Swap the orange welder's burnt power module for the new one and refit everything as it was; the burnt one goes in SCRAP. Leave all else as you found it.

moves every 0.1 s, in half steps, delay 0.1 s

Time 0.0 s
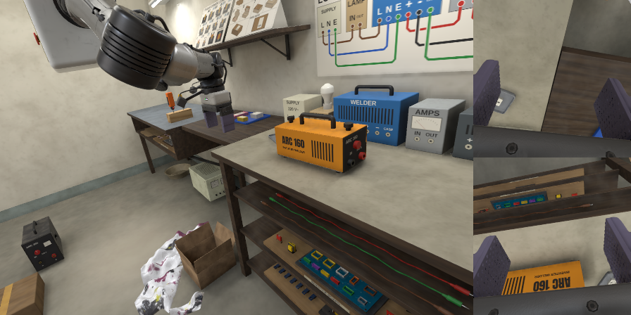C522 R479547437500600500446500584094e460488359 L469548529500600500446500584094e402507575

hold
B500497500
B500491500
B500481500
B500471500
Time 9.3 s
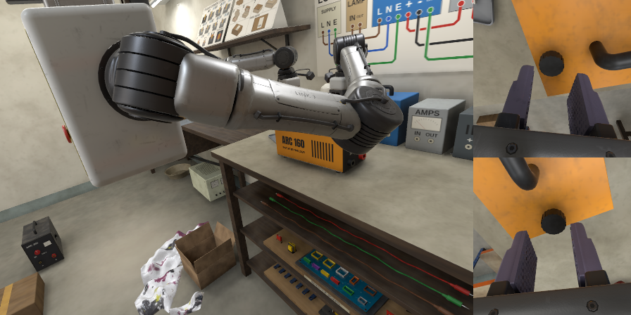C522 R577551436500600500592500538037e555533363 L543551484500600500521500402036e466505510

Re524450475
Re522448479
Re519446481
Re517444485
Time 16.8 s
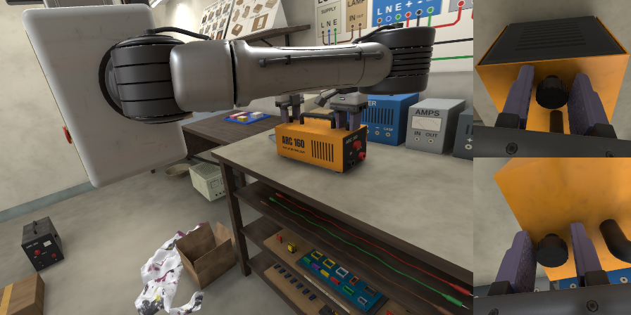C522 R578563436500600500470500595036e562510356 L543563484500600500599500514036e466514510

R500500500500616500500e500504500 L500500500500618500500
R500500500500618500500 L500500500500618500500
R500498500500618500500 L500500500500618500500e497488502
R500500500501618502500 L500500500499618498500
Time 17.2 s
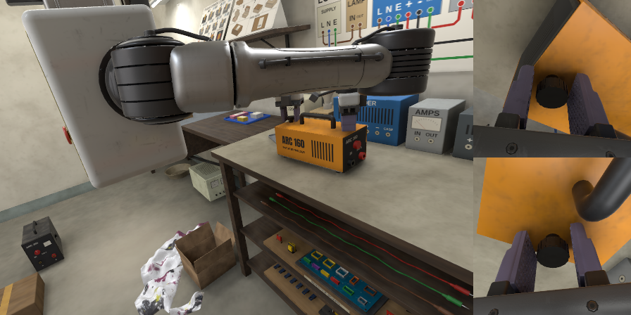C522 R578563436500600500552500585036e562511356 L543563484500600500575500434036e466512510

R500500500501610502464 L500498500499610498464
R500502500500570500500 L500502500500570500500
hold
hold
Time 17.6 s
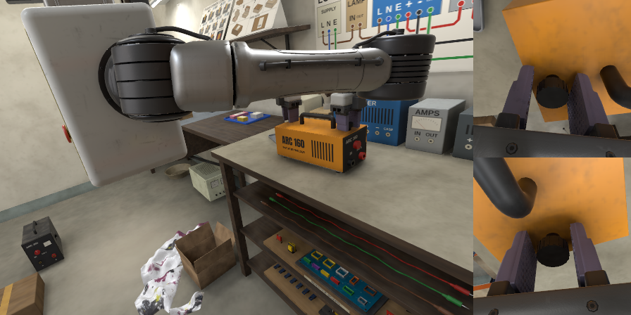C522 R578563436500600500592500539036e562512356 L543563484500600500523499403036e466512510

R500500500
hold
R499500498500492500500e502490503 L500500500500492500500
R499500498500452500500 L500500500500452500500
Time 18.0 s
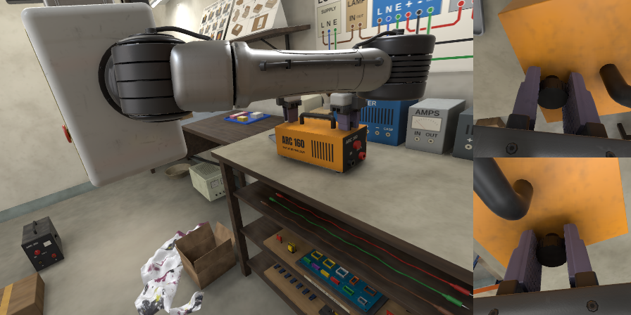C522 R578563436500600500592500538025e562511356 L543563484500600500522500402025e466512510

R499500498500410500500 L500500500500410500500e500502500
R499500498500388500500 L500500500500388500500
R500500500500382500500 L500500500500382500500
R499500498498382501500e500494503 L500500500500382500500e500502500
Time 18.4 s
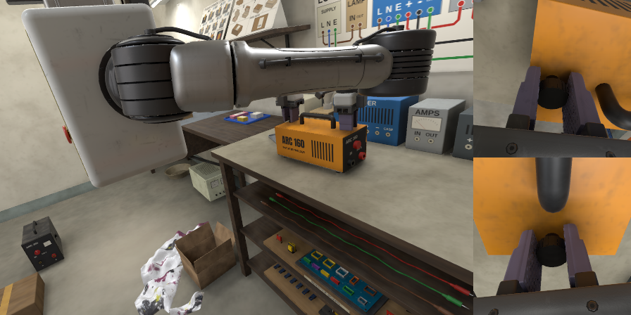C522 R578563436500600501551499586025e562511356 L543563484500600500576500435025e466513510

R500500500497382500500 L500500500500384500500
R500500500499382498500 L500500500500382500500
R500500500499382498500e500494500 L500500500500382500500
R500500500499382498500 L500500500500382500500
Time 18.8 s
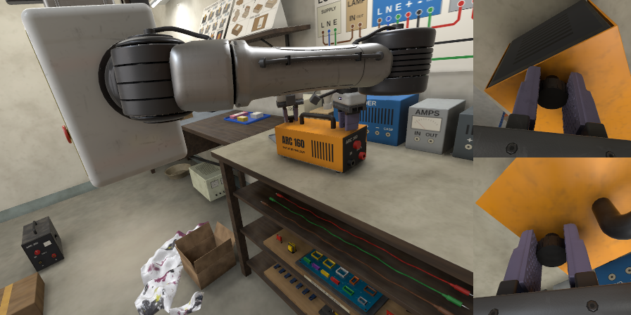C522 R578563436499600501468499595025e562510356 L543563484500600500599500515025e465514510

R500500500499382498500 L500500500500382500500e502502499
R500500500499382498500 L500500500500382500500
R500500500500382497500 L500500500500382500500
R500500500502382499500e501492502 L500500500500382500500
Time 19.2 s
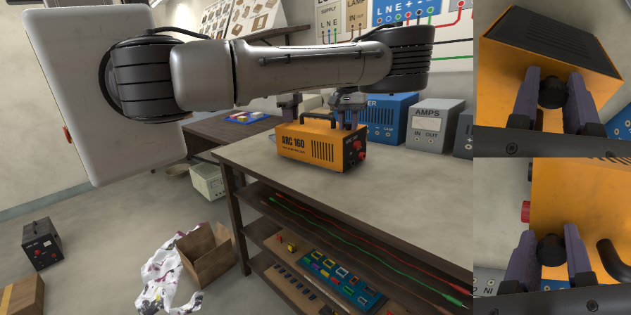C522 R578563436499600500407499537025e562509356 L543563484500600500553500585025e465516509

R500500500502382499500 L500500500499382498500
R500500500502382499500 L500500500499382498500e500504500
R500500500502382499500 L500500500500382500500
R500500500502382499500 L500500500499382498500
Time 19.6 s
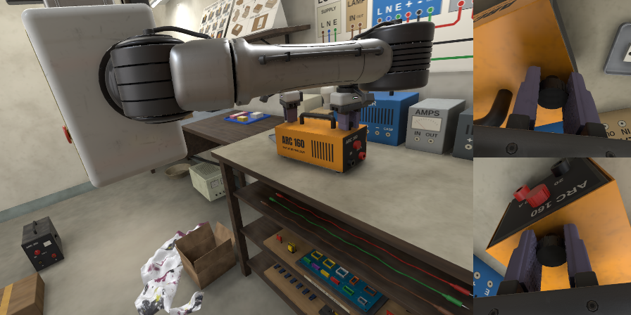C522 R578563436499600500411499454025e562508356 L543563484500600500471500596025e465517509

R500500500502382499500e500496497 L500500500499382498500
R498500501502384499500 L500500500500382500500
R500500500503382500500 L500500500500382500500
R500500500503382500500e502496496 L500500500499382498500e499510498
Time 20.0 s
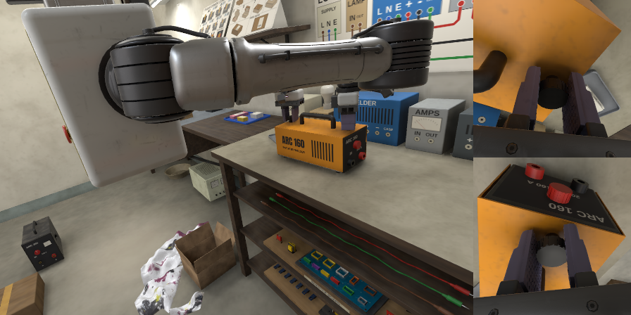C522 R578562436500600499476499403025e562508357 L543563484500600500408500540025e465521508

R500500500503382500500 L500500500499382498500
R498500501503382500500 L500500500500382500500
R500500500503390500511e501498494 L500500500500390500511
R500500500503430500500 L500500500500430500500
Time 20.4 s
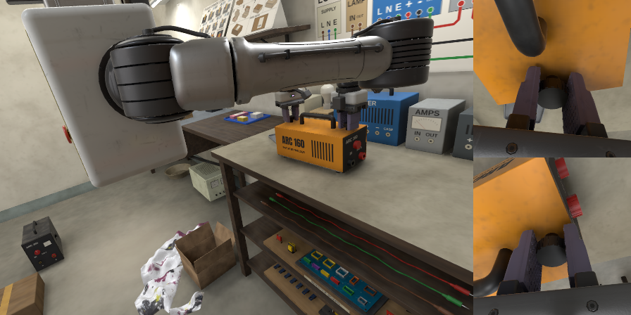C522 R578562436500600499558499418025e562507357 L543562484500600500410500457025e465523507

hold
R498500501501496502500 L500500500500496500500
hold
hold
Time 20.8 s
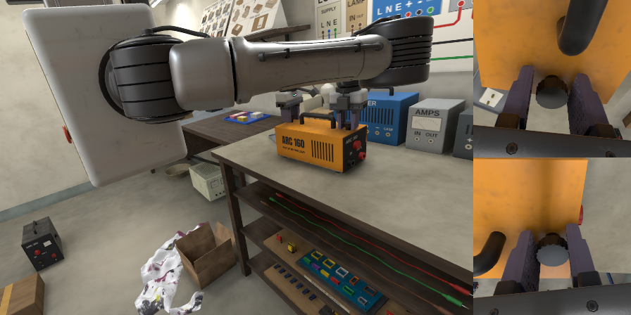C522 R578562436500600499574499433036e562507357 L543562484500600500421500439036e465524507

hold
hold
R500500500500548500500 L500500500500548500500
R500500500500596500500 L500500500500596500500e498482507
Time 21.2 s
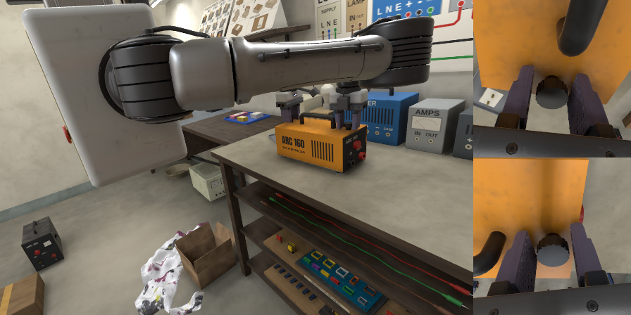C522 R578562436500600500574500432036e562507357 L543562484500600500421500439036e465524507

R502500499500616500500 L498500501500616500500
R500500500500616500500e500496497 L498500501500618500500
R500500500500618500500 L500500500499618498500
R500498500500618500500 L500500500500618500500
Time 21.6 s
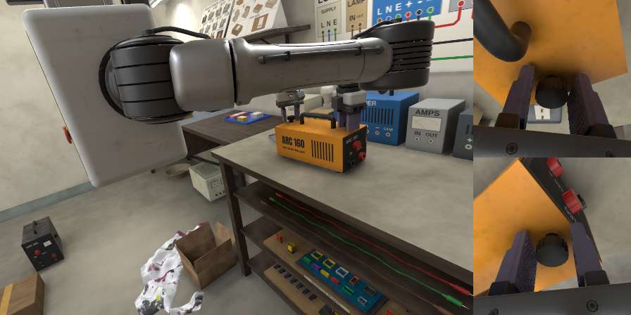C522 R578563436500600500496500400036e562507356 L543562484500600500402500522036e465521509

R500500500500618500500 L500500500500616500500e500486503
R500500500500618500500 L500500500500616500500
R500500500500618500500e500500500 L501498502500618500500
R500502500500616500500 L500500500500618500500
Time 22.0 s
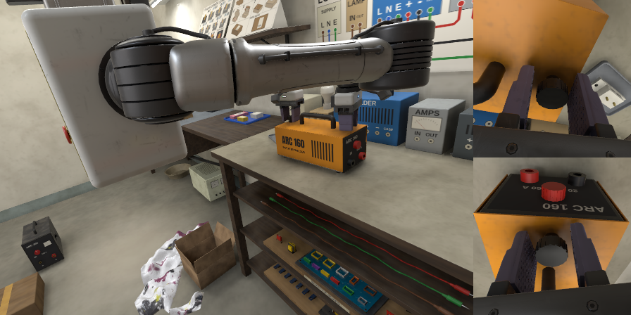C522 R578562436500600500422500438036e562508356 L543562484500600500452500588036e465518509

R500500500500618500500 L500500500500618500500
R500500500498618501500e500502500 L500500500500618500500e501486502
R500500500498618501500 L500500500500618500500
R500500500500618500500 L500498500502618499500
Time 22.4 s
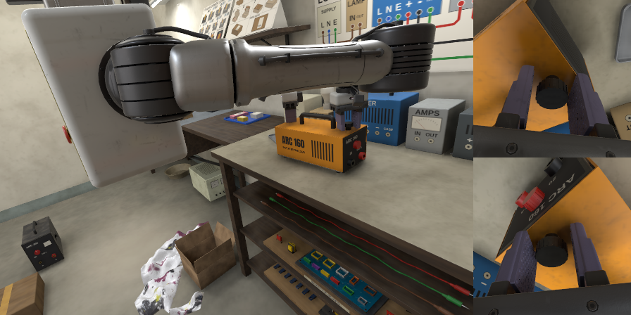C522 R578562436500600500402500519036e562509356 L543562484500600499535501593036e465516509

R498500501500618500500e499502496 L500500500502618499500
R499500498500616500500 L500500500500618500500
R500500500500616500500 L500500500500616500500e501488502
R500500500500618500500 L500500500500618500500
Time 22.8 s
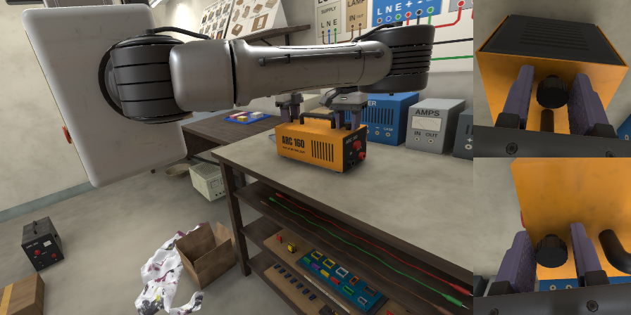C522 R578562436500600500450500586036e562510356 L543562484500600500594500534036e465514510

R500500500500618500500e500500500 L500500500500618500500
R500500500500618500500 L500502500500616500500
R500500500500618500500 L500500500500616500500
R500500500500616500500e500502500 L500500500500618500500
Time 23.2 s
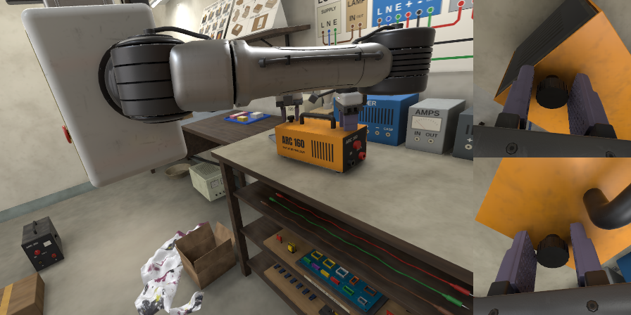C522 R578562436500600500533500594036e562511356 L543563484500600500588500452036e466513510

R500500500500618500500 L500500500500618500500e503486500
R500500500500610500464 L500500500500610500464
R500500500500570500500 L500498500502570499500
R500500500500526500500 L500500500500528500500
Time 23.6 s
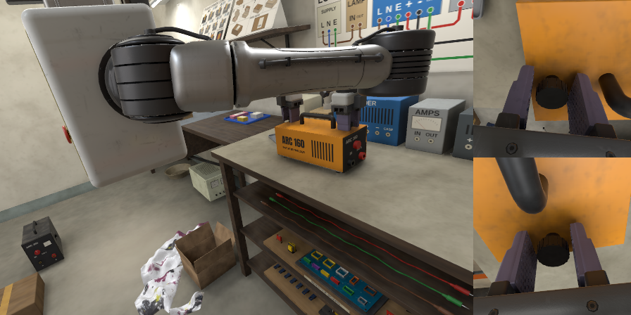C522 R578562436500600500591500542036e562511356 L543562484500600500526500403036e466511510

L500500500
hold
hold
R498500501500492500500 L500500500500490500500
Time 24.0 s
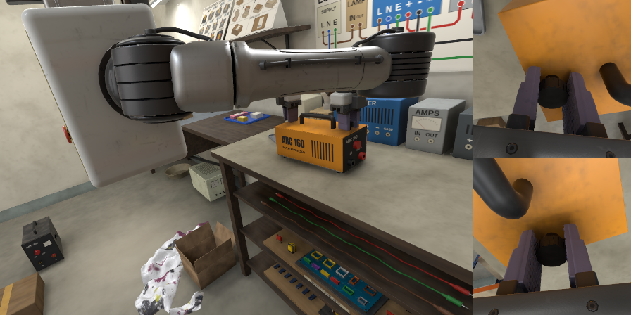C522 R578562436500600500593500538025e562511356 L543562484500600500521500402025e466511510

R498500501500452500500 L500500500500452500500
R498500501500410500500e500496500 L500500500500410500500
R498500501500388500500 L500500500500388500500
R498500501500382500500e500492497 L500500500500382500500
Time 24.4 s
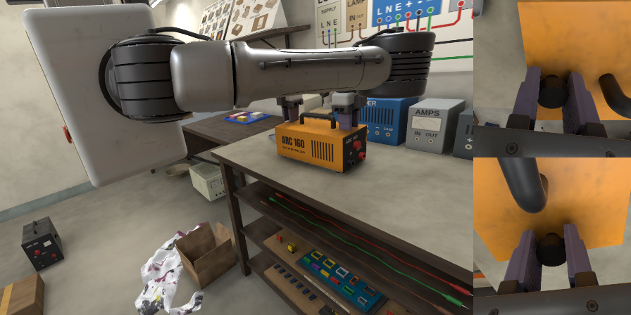C522 R578562436500600500568500573025e562511356 L543562484500600500560500420025e466512510

R497500500500380500500 L500500500500382500500
R497500500500380500500 L500500500500382500500e500502500
R497500500500382500500 L500500500500382500500
R497500500500384500500e500492497 L500500500500382500500
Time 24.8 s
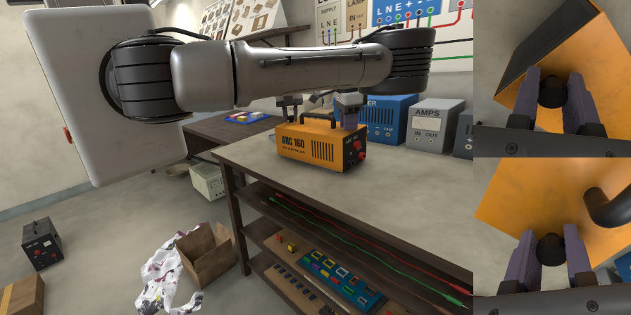C522 R578562436500600500488500599025e562510356 L543562484500600500600500494025e465513510

R497500500500382500500 L500500500500382500500
R497500500500382500500 L500500500500382500500
R497500500500382500500e500496500 L500500500500382500500e502502499
R497500500500382500500 L500500500500382500500
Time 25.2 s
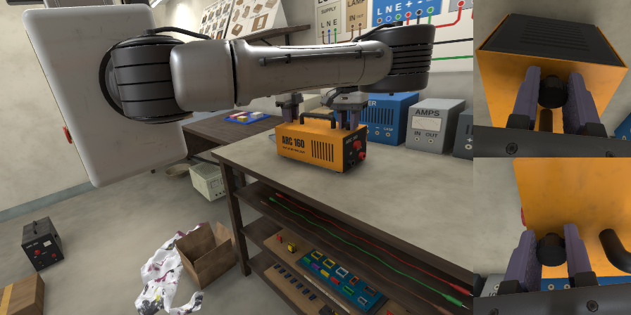C522 R578562436500600500417500556025e562509356 L543562484500600500570500572025e465515510

R499500498500382500500 L500500500500382500500
R499500498500382500500e500496497 L500500500500382500500
R499500498500382500500 L500500500500382500500
R499500498500382500500 L500500500500382500500
